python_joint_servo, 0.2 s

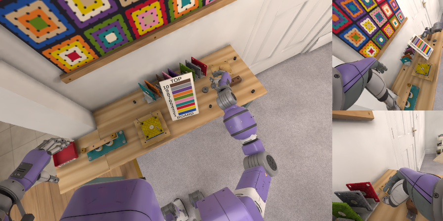R joints 40 44 -3 84 12 -44 99, 619 -486 75, 72 23 -65, 32 -95 2, 12, tips 15 34 124, 24 60 126, 6 60 126, -10 40 66. L joints 107 60 -34 123 -92 93 -159, 440 197 407, 17 0 -98, -81 58 -14, 96, tips 15 12 123, 21 -106 124, 4 -106 125, -13 -107 122. Torso joints 426. Base. Camera 229 -174 926, 37 -1 -93, -42 -89 -16
right.servo_j([0.698, 0.760, -0.061, 1.465, 0.207, -0.774, 1.721])
right.gripper.move(0.012)
right.move_thumb(0.015, 0.034, 0.124)
right.move_index(0.024, 0.060, 0.126)
right.move_middle(0.006, 0.060, 0.126)
right.move_ring(-0.010, 0.040, 0.066)
left.servo_j([1.865, 1.055, -0.597, 2.144, -1.603, 1.631, -2.767])
left.gripper.move(0.096)
left.move_thumb(0.015, 0.012, 0.123)
left.move_index(0.021, -0.106, 0.124)
left.move_middle(0.004, -0.106, 0.125)
left.move_ring(-0.013, -0.107, 0.122)
torso.move(0.426)
base.move(0.000, 0.000, 0.000)

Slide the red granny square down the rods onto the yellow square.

right.servo_j([0.793, 0.687, -0.095, 1.304, 0.092, -0.655, 1.706])
left.servo_j([1.866, 1.055, -0.596, 2.144, -1.601, 1.632, -2.767])
